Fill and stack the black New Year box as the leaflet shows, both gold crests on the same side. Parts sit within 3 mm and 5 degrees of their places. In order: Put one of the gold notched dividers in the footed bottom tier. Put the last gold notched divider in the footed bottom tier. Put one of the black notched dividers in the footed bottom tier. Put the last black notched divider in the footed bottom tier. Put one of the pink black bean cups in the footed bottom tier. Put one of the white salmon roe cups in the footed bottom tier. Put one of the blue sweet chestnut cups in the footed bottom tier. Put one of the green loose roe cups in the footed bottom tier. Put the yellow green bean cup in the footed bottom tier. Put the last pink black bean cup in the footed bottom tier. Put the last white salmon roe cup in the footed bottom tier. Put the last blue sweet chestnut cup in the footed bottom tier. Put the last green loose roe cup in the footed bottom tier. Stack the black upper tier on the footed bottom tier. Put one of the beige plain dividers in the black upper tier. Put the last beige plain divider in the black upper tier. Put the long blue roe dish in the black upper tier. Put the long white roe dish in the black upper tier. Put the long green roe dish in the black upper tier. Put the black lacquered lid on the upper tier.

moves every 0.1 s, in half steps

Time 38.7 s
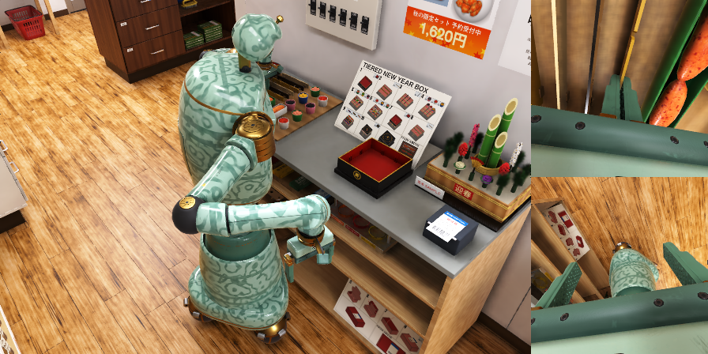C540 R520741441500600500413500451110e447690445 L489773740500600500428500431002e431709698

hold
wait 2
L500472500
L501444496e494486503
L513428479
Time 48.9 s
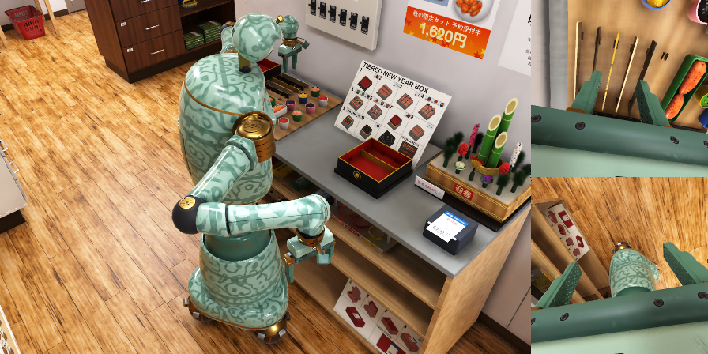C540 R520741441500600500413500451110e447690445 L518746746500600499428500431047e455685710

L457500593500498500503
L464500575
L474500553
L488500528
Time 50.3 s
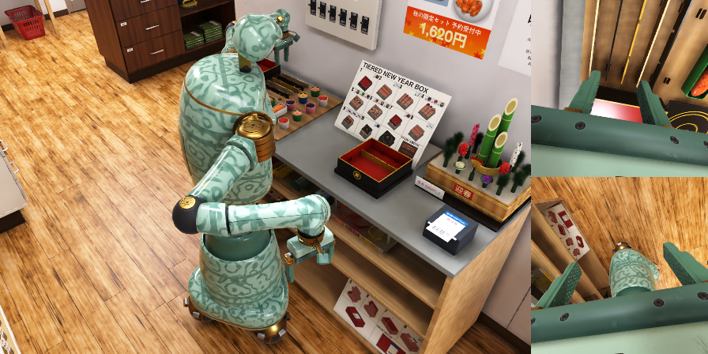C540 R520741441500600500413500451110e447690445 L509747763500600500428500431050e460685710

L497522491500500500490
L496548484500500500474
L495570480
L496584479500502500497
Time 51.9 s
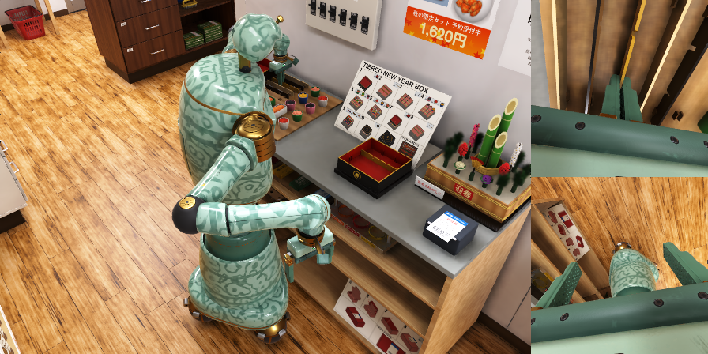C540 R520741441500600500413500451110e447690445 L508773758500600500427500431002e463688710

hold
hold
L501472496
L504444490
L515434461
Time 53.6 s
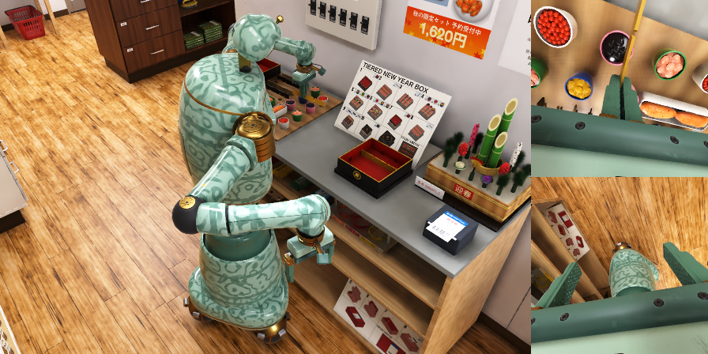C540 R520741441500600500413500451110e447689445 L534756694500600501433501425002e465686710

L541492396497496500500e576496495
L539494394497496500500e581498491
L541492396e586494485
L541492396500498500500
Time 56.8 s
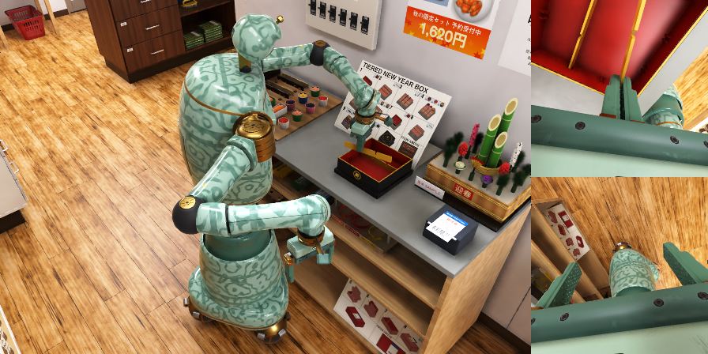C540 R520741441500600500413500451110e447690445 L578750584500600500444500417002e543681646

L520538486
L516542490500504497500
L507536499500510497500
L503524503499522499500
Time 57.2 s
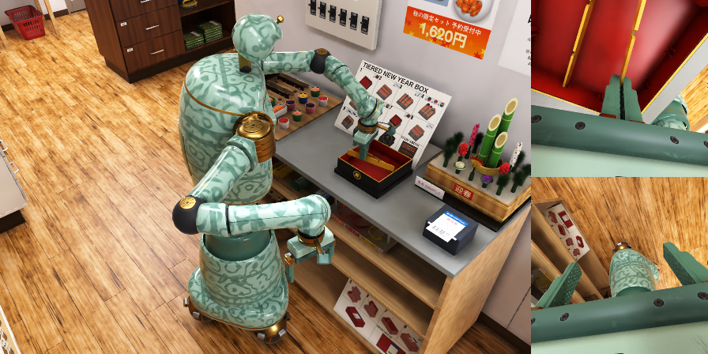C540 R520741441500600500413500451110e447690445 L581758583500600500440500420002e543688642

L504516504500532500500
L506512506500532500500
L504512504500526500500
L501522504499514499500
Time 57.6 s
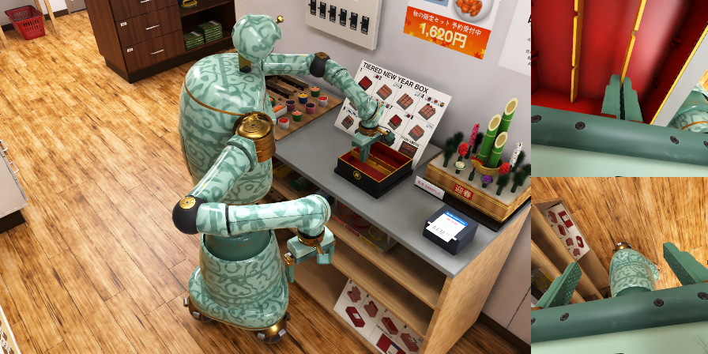C540 R520741441500600500413500451110e447690445 L583761584500600500424500435002e543691643

L499530501
L500536500
L500532500
L500520500
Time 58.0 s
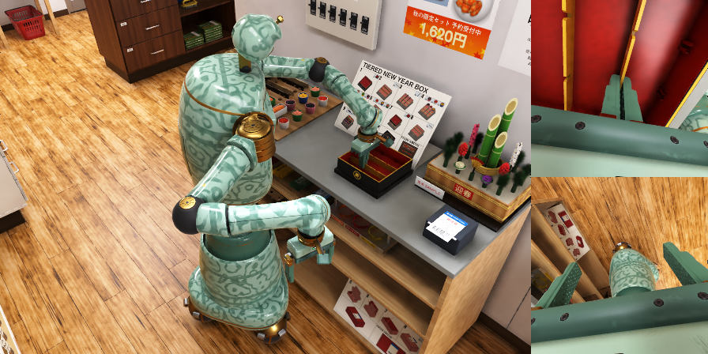C540 R520741441500600500413500451110e447690445 L582768584500600500424500435002e542696642

L500506500501500499500
hold
hold
L499500501500500503514
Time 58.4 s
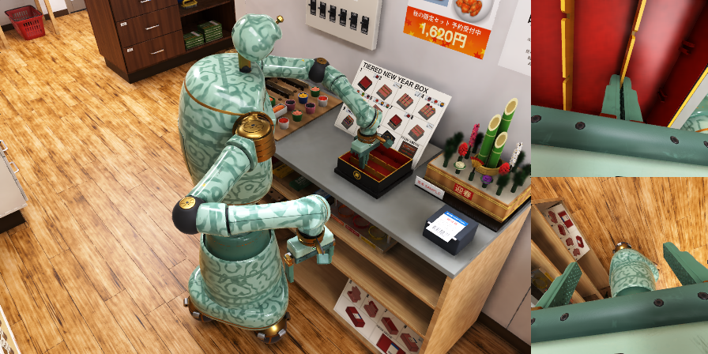C540 R520741441500600500413500451110e447690445 L583769584501600500424501435002e542697642

hold
L499500501500500500500
hold
hold
L500500500
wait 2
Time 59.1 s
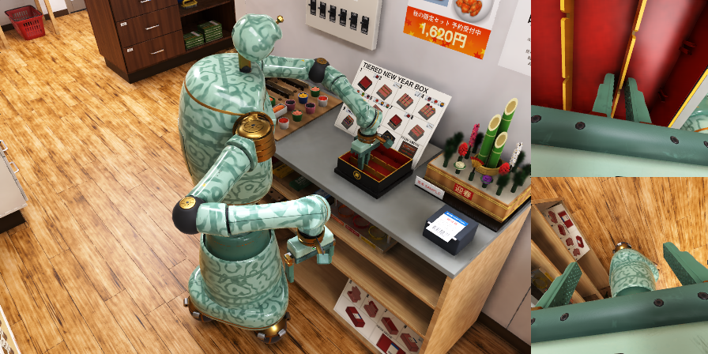C540 R520741441500600500413500451110e447690445 L582769584500600500424500435016e542697642

hold
L500472500
L499440501
L499412504
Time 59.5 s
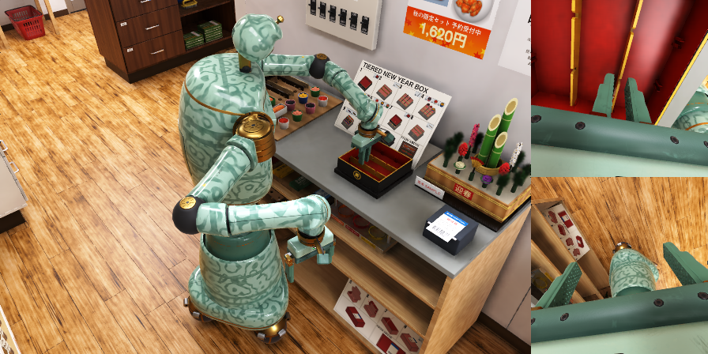C540 R520741441500600500413500451110e447690445 L583763584501600500424500435016e543693643

L493404513
L478420541
L462448570501500501504
L452472591
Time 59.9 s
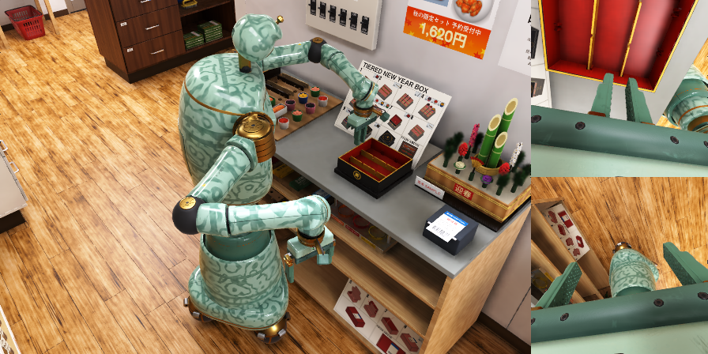C540 R520741441500600500413500451110e447690445 L577746594501600500424501435020e541682654

L447492600500498503504
L447500600
L445502601
L447502600
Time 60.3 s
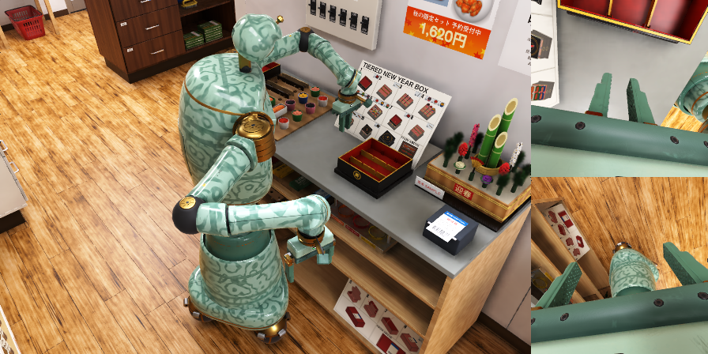C540 R520741441500600500413500451110e447690445 L566745616501600500424500435022e531680676

L447502603501500501505
L447502600
L447502600501498501500
L448500601
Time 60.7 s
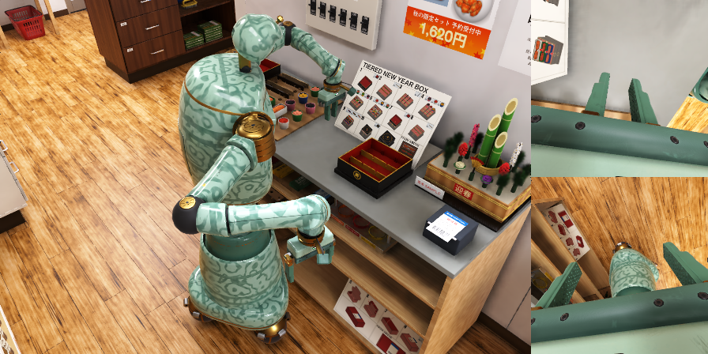C540 R520741441500600500413500451110e447690445 L555746638501600500425501434027e514681694

L448500601500498503504
L447502600
L447502600
L447502600
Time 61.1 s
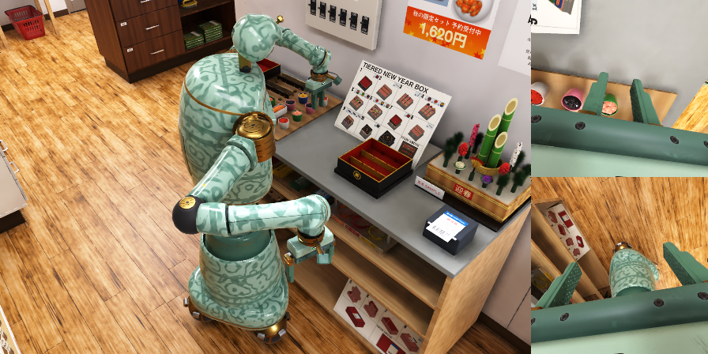C540 R520741441500600500413500451110e447690445 L545746657501600500425500433031e492683706

L448502598501500501505
L448502601
L448502601500498500500
L447502600
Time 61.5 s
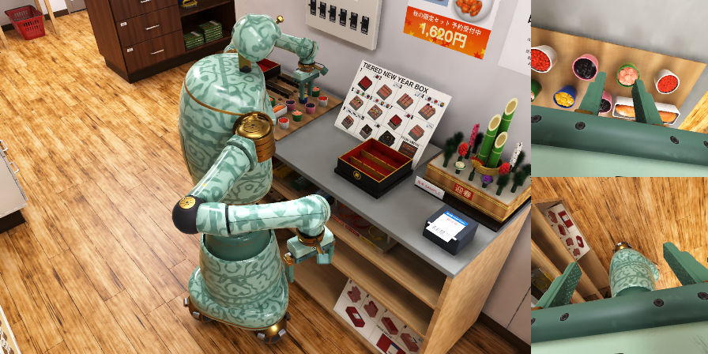C540 R520741441500600500413500451110e447690445 L534746678501600499426500433036e469684710

L447500600501498501504
L449500600
L449502600
L451502598e436508489
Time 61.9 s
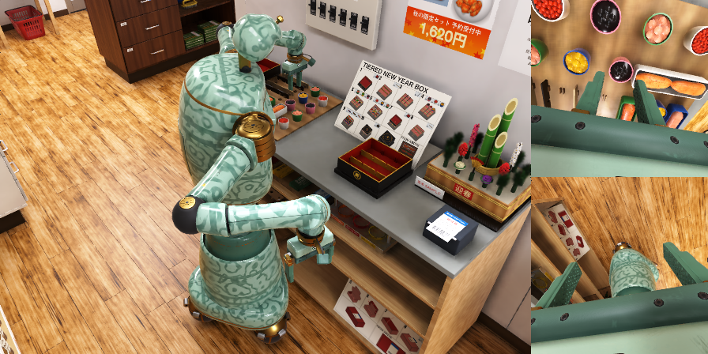C540 R520741441500600500413500451110e447690445 L523746700500600499426500433040e451685709

L449500600501498499504e444512488
L449500600e452510488
L449500600e465506490
L449502597e476506493
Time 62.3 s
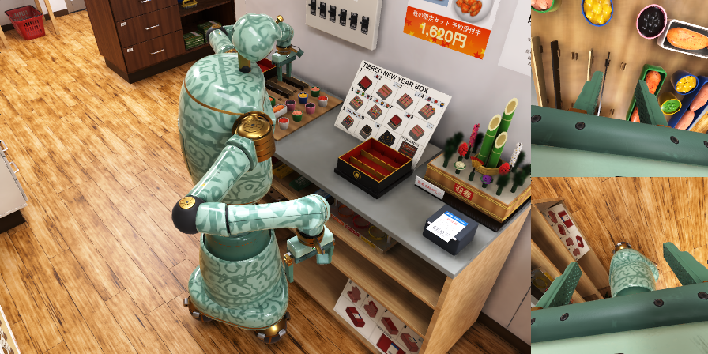C540 R520741441500600500413500451110e447690445 L510746724501600499427500432044e441687706

L451502598501498501505e483506494
L451500601e492504497
L452500597e500504500
L461500577
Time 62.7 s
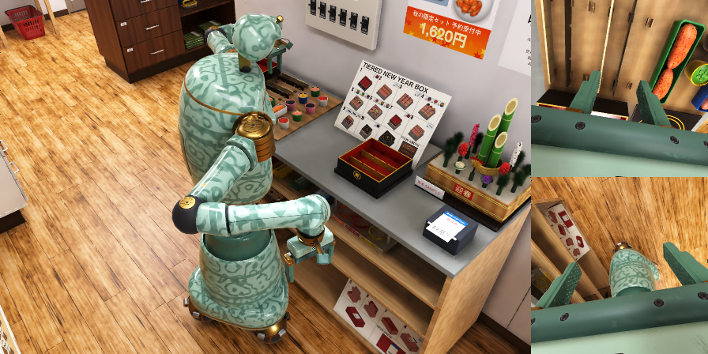C540 R520741441500600500413500451110e447690445 L499747745500600499427499431049e439688705

L473500558
L487498532
hold
hold
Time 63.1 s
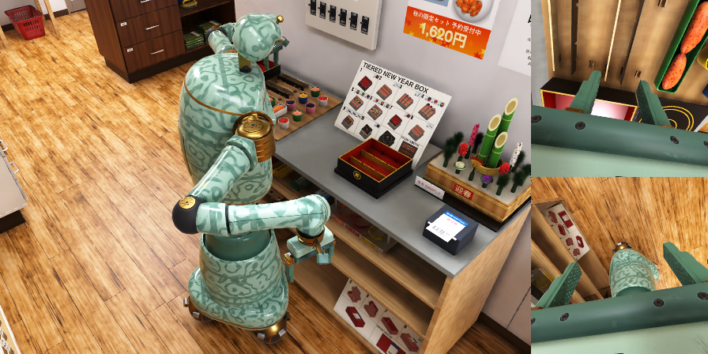C540 R520741441500600500413500451110e447690445 L497747751500600499427500431049e440688706

L500500500501500499500
L500500500
hold
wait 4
L501498499
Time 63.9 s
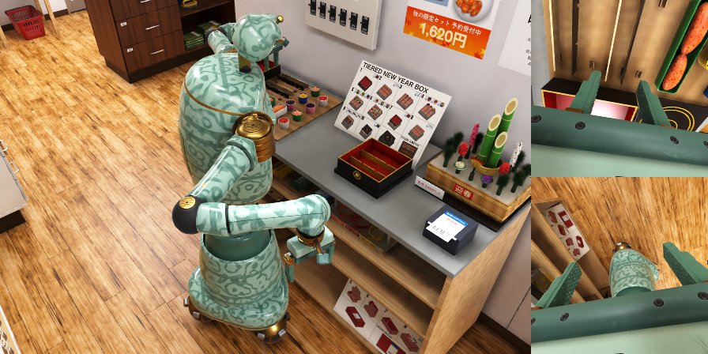C540 R520741441500600500413500451110e447690445 L497747751500600500427500431049e440688706

hold
L500500500
hold
L503512494500500500491
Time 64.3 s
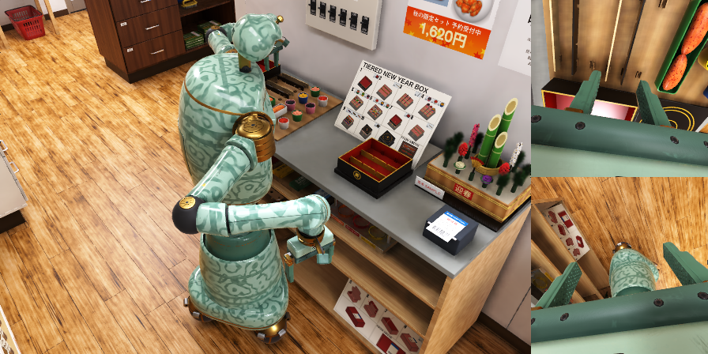C540 R520741441500600500413500451110e447690445 L497747751501600500427500431049e440688706

L507532482
L512554469500500500485
L513572459
L513580462500498500496
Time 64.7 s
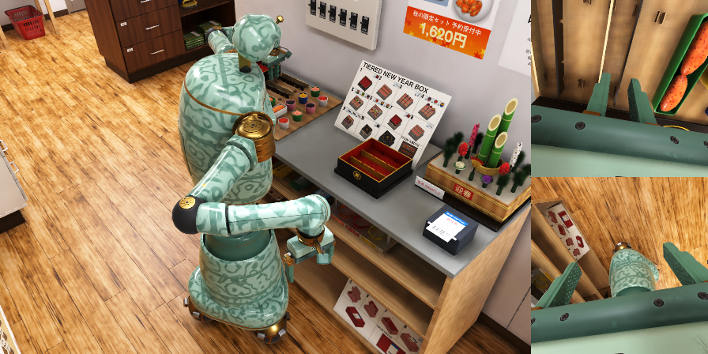C540 R520741441500600500413500451110e447690445 L500760744500600500427500431021e440688706

Re500502500 L509576475e513508504
L504562487
L501542496
L499524499
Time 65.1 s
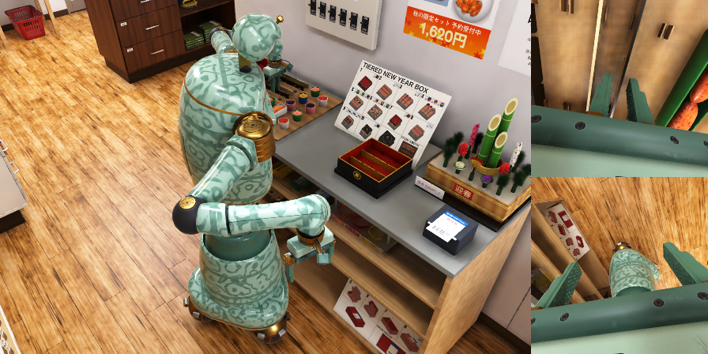C540 R520741441500600500413500451110e447690445 L501772741500600500428500431021e443689707

L500510500
hold
hold
L497498500500500500479
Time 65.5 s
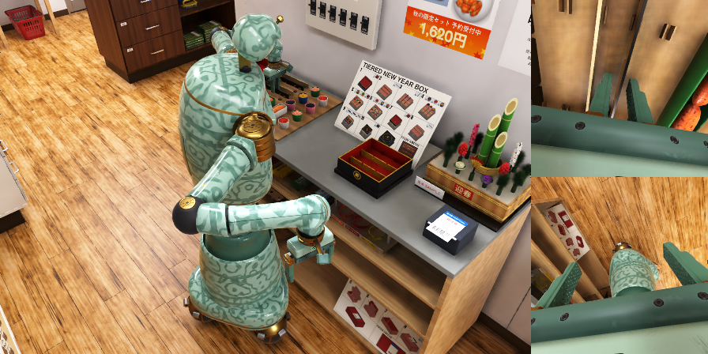C540 R520741441500600500413500451110e447690445 L501773741500600500428500431021e444689707

hold
hold
hold
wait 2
L500474500
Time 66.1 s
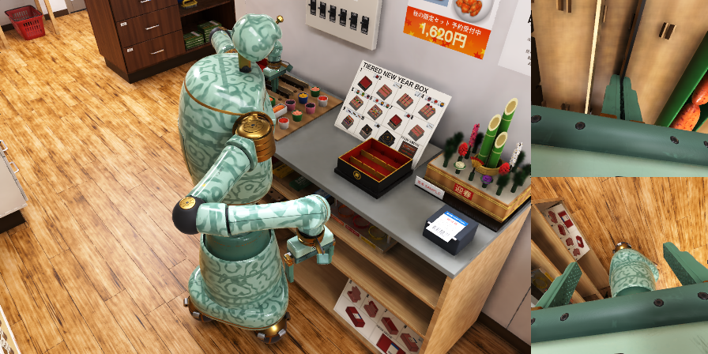C540 R520741441500600500413500451110e447690445 L500772741500600500428500431002e443689707

L503446497
L512428477500496500500
L522428456499490501500
L535450432499486501500e493498499
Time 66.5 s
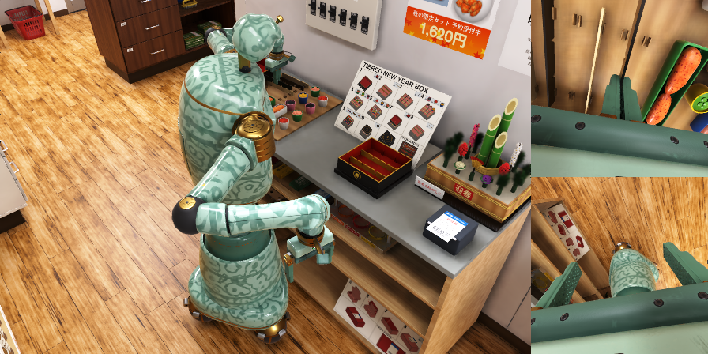C540 R520741441500600500413500451110e447690445 L504758735500600501431501427002e439688706

L543476413499482501500e506500503
L549490404499478501500e518498507
L549494404497478500500
L549496402499478499500
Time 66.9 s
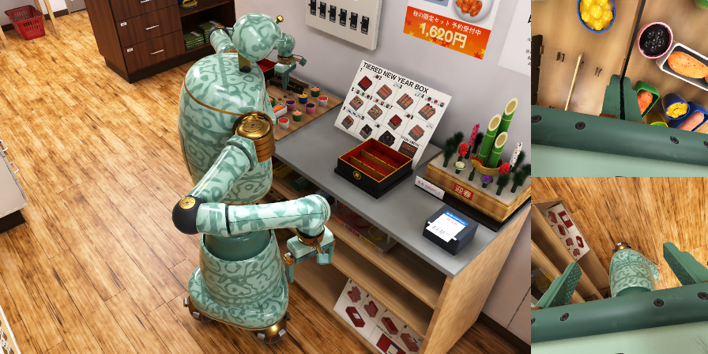C540 R520741441500600500413500451110e447690445 L513756718500600501442500419002e442687707

L549494402500478500500
L549494402499478501500
L549496402497478500500
L549494402497478500500
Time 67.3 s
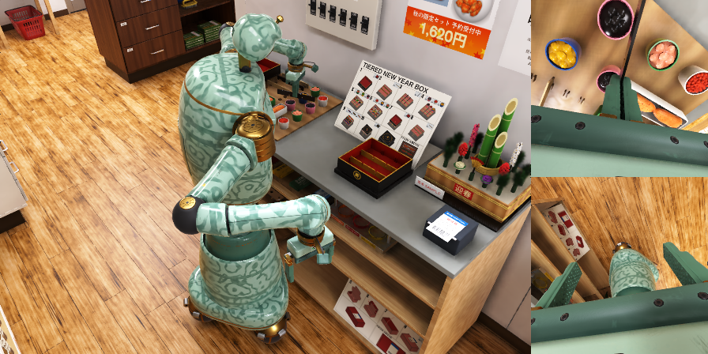C540 R520741441500600500413500451110e447690445 L525755694500600501458501409002e454686709

L548494403497478500500
L548494406500480500500
L549494404500480500500
L548496406500478500500e598490491
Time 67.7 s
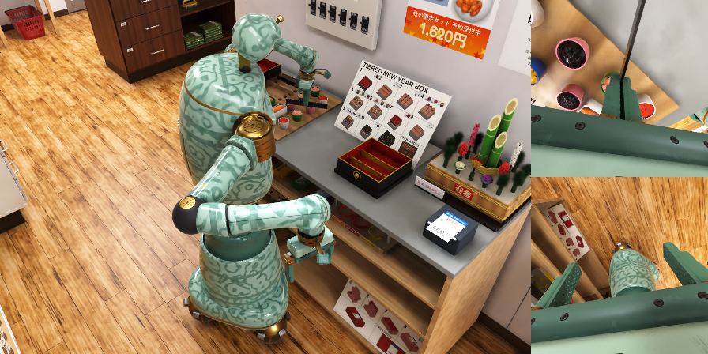C540 R520741441500600500413500451110e447690445 L536754673500600501473500404002e472685710

L548494406499478499500e599482484
L549492407499478499500e604484474
L548494406500478500500e601492469
L548494406500478500500e599494459
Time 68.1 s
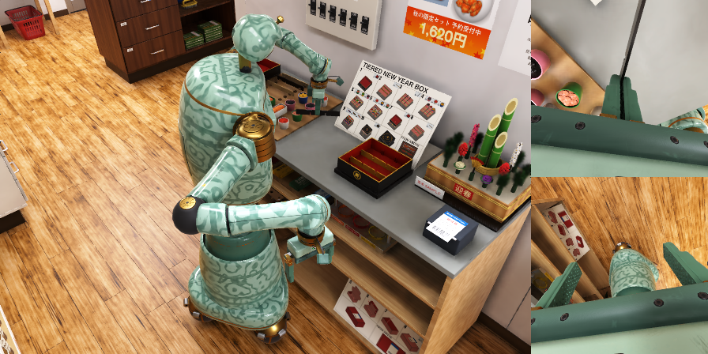C540 R520741441500600500413500451110e447690445 L546753652500600501489501401002e495682705

L548494406499478499500e597488450
L549494404499478499500
L549494407499478499500
L550494406499478499500
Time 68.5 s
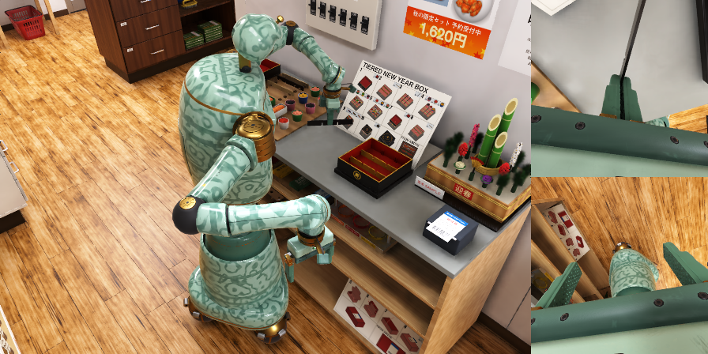C540 R520741441500600500413500451110e447690445 L557752632500600501506501400002e516680692

L548494406499478499500
L548494406499480499500
L549494407499480499500
L550492406499478499500
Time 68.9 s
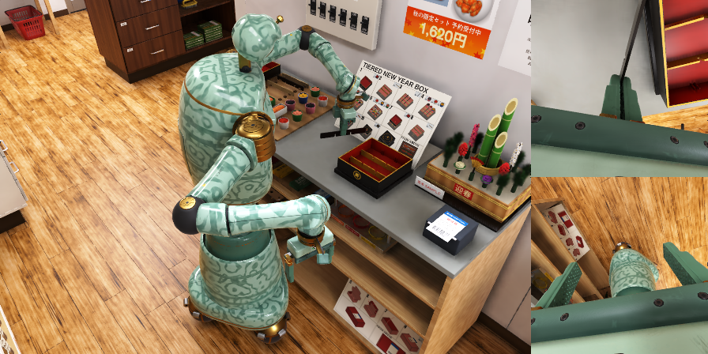C540 R520741441500600500413500451110e447690445 L567751611499600501522501402002e531678674

L550492406499478499500
L550494406499478499500
L549494410499480499500
L539496425500484497500
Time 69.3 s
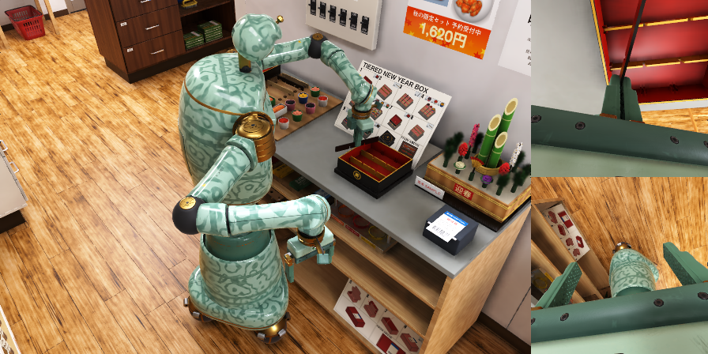C540 R520741441500600500413500451110e447690445 L578749591499600500537501407002e541677653

L529496447500488497500
L516498473499492499500
L506498494
hold
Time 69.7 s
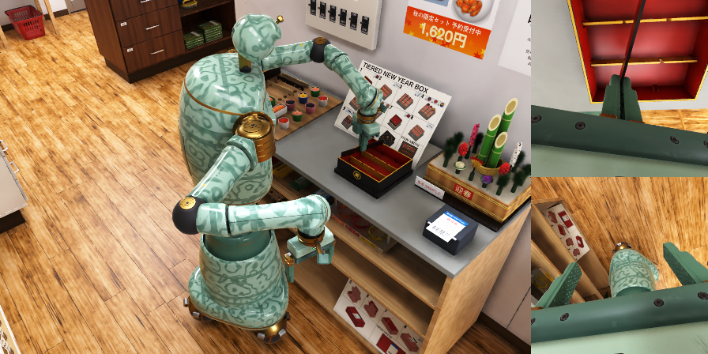C540 R520741441500600500413500451110e447690445 L580749585500600500541500409002e543678645

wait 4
L499500501
hold
hold
L518510510
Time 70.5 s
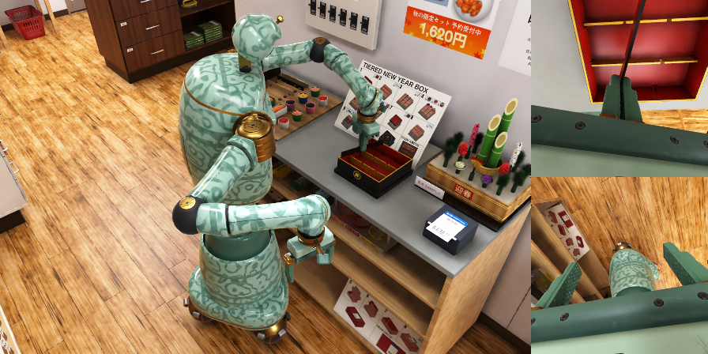C540 R520741441500600500413500451110e447690445 L580749586500600500541500409002e543678645

L537520517
L537534517
L528540512
L514532506500492497500
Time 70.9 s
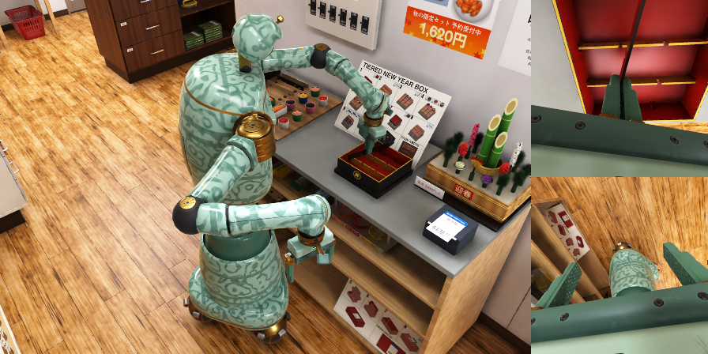C540 R520741441500600500413500451110e447690445 L587756589499600500541500409002e543684643

L504520501500480497500
L500512500500472500500
L497512500500470500500
L499514501500474500500
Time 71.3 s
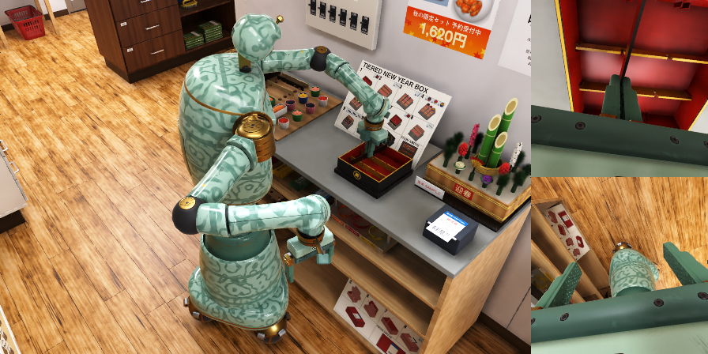C540 R520741441500600500413500451110e447690445 L588759589500600500555500416002e543685643

L500516503500480500500
L501522501
L501528501
L500532503
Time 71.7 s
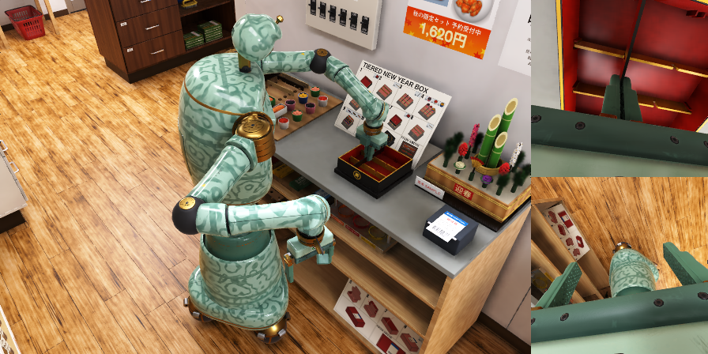C540 R520741441500600500413500451110e447690445 L588765589500600500564500424002e543688642

L500530503
L501518501
hold
L501502501
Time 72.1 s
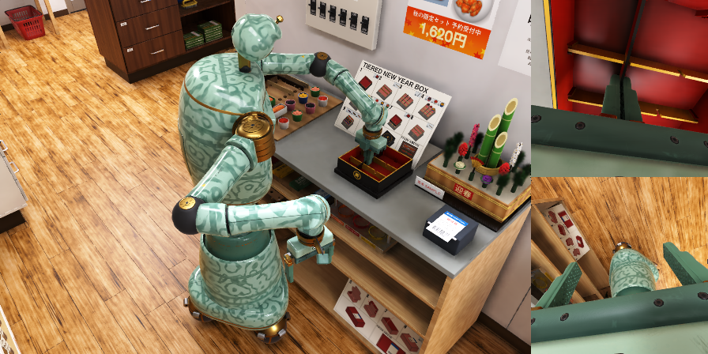C540 R520741441500600500413500451110e447690445 L588768589500600500564500424002e543690641

hold
L501502501500500500514
hold
hold
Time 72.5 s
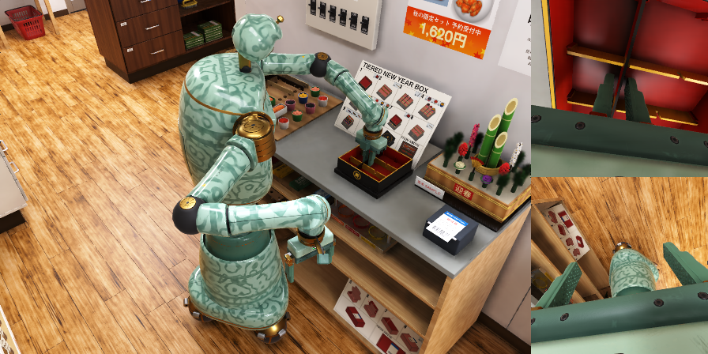C540 R520741441500600500413500451110e447690445 L588769589500600500565500424016e543690641

hold
hold
hold
hold
L499472501
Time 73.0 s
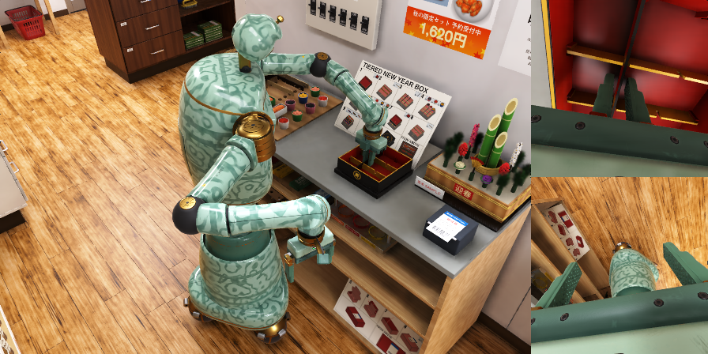C540 R520741441500600500413500451110e447690445 L588769589500600500564500424016e543690641

L499444501
L499418504
L494404511500502500503
L483418539500510500500
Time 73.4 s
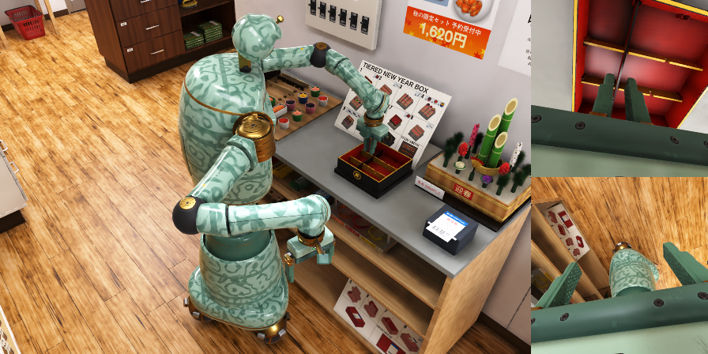C540 R520741441500600500413500451110e447690445 L588753590501600500564500423019e543680645

L471444570499518501500
L462472590500522503500
L459490601501524501503
L458500603501524501500
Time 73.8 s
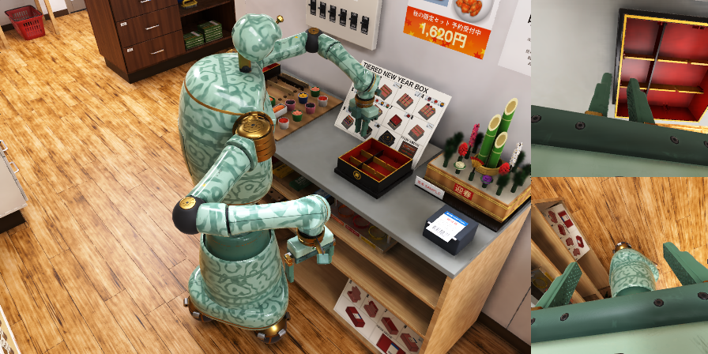C540 R520741441500600500413500451110e447690445 L582745605501600500553500415022e537675664

L458502600500524503500
L457502601500524503500
L458502603500524500504
L458500603500524500500
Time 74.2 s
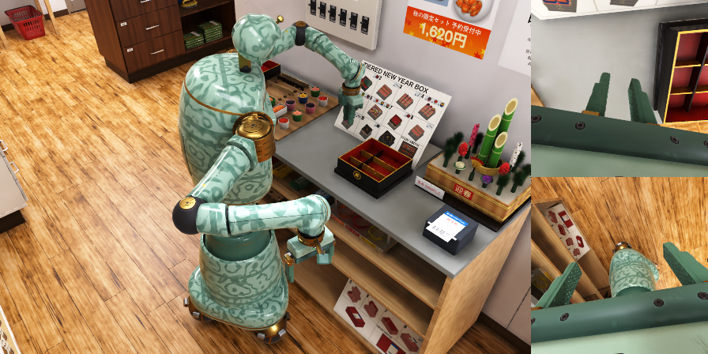C540 R520741441500600500413500451110e447690445 L573745627501600500538499407026e524677684

L458500603501526501500
L458502600501526501500
L458502603501524501504
L457502601500524503500
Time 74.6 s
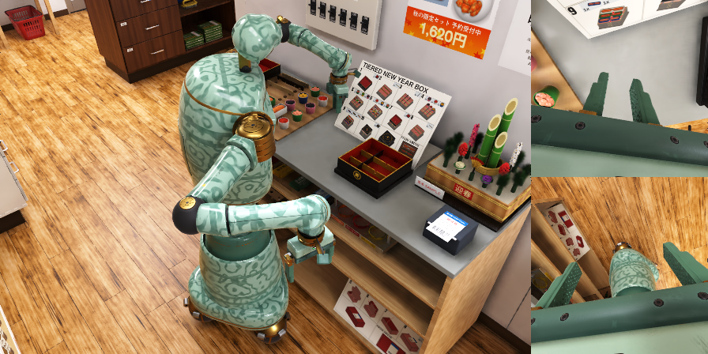C540 R520741441500600500413500451110e447690445 L563745652501600500517500402030e507679698

L458502603500524503500
L458500600500524500500
L459500599500524500504
L459502601501524501500
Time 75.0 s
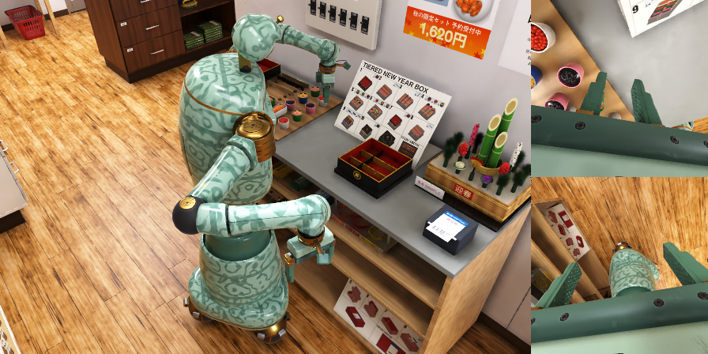C540 R520741441500600500413500451110e447690445 L554746674501600499499499400034e489682707

L459502601501524501500
L459500601503524500500
L461500600501524499505
L459500599500524500500
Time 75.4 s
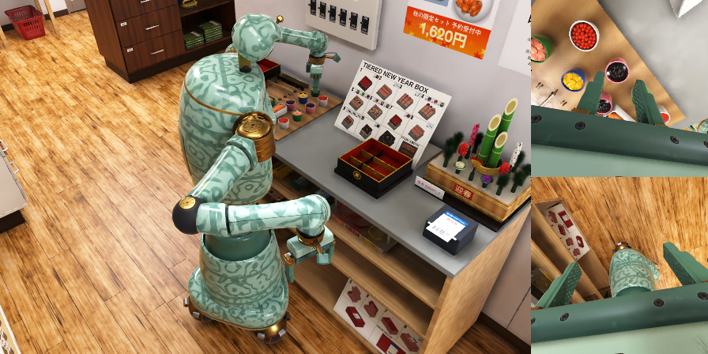C540 R520741441500600500413500451110e447690445 L545746696501600500481500402039e474684710

L459500601500524500500
L459500601501524499500
L459502601503524500504
L461500600503524500500
